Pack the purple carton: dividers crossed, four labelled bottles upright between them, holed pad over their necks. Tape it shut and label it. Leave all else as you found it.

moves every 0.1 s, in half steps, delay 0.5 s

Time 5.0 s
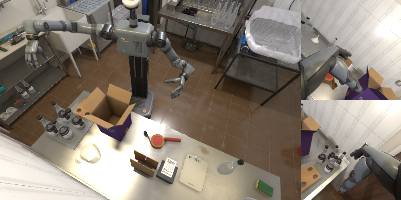C555 R322677445507598481493482402096t517487622i529606623m506607625r482607621e346675553 L539693410406517469469504595096t517513622i529394624m506393625r482393621e570736525

B500500527
R504500498 L504500500 B500500537
B500500545
B500500552
R502498498 B500500558
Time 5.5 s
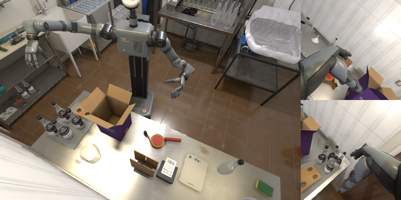C555 R322677445507598481494482402096t517487622i529606623m506607625r482607621e346675552 L539693410407517469469504595096t517513622i529394624m506393625r482393621e570736526

L502500502 B500500565
B500500570
R502500500 B500500575
B500500578
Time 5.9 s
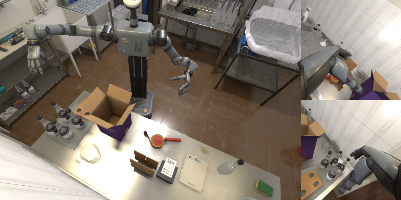C555 R334678429509598482504482402096t517487622i529606623m506607625r482607621e346675539 L554693418410517459459504591096t517513622i529394624m506393625r482393621e572736536

R502500500 B500500581
R502500500500498500500 B500500582
B500500581
B500500579
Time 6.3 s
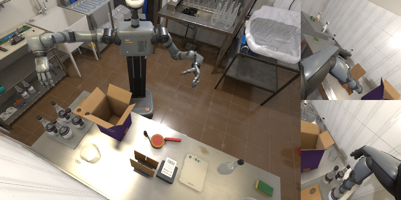C555 R359677404512598484522482404096t517487622i529606623m506607625r482607621e350675514 L577693435420517443443504582096t517513622i529394624m506393625r482393621e572736554

B500500577
B500500574
R498498500 B500500570
B500500563
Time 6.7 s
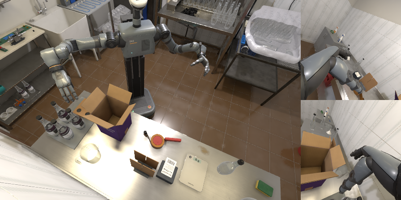C555 R398678380516598488545482413096t517487622i529606623m506607625r482607621e362675485 L601693463436517425425504566096t517513622i529394623m506393625r482393621e568736578

B500500556
R498500502 B500500549
B500500541
R496500500500502500500 L498498498 B500500532
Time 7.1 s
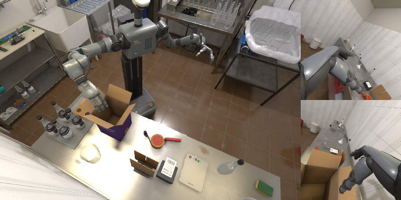C555 R439678367518598492565482426096t517487622i529606623m506607625r482607621e380675460 L618693495455517412411504546096t517513622i529394624m506393625r482393621e559736598

B500500523
B500500513
R496500500 L498500498 B501500505
B506500500
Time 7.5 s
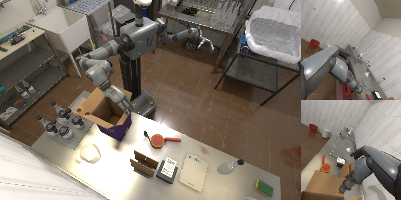C555 R471677363519598495577482438096t517487622i529606623m506607625r482607621e397675445 L625693521471517406405504530096t517513622i529394624m506393625r482393621e548736612

L500500498 B515500499
B525500500
B535500500
B544500501
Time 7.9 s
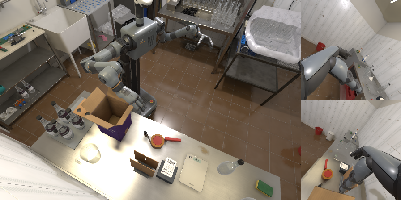C555 R485677364519598497581482444096t517487622i529606623m506607625r482607621e405675439 L627693532479517404403504522096t517513622i529394623m506393625r482393621e543736618

R506504494 B551500501
B557500501
B562500501
B565500501
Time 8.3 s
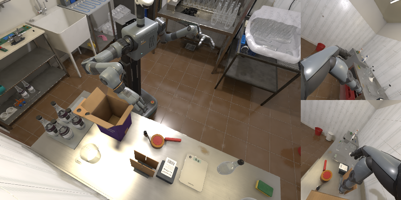C555 R488677361520598496581481444096t517487622i529606623m506607625r482607621e409675435 L630692529479517404403504522096t517513622i529394624m506393625r482393621e548736614

B567500501
B567500501
B566500501
B563500501
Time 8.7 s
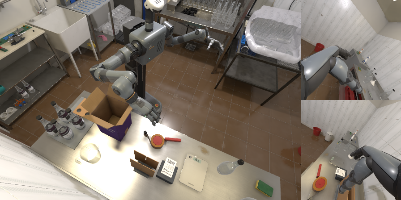C555 R506677346520598497581482444096t517487622i529606623m506607625r482607621e426675421 L647693514479517404403504522096t517513622i529394624m506393625r482393621e564736599

B559500501
B552500501
B545500501
B537500500
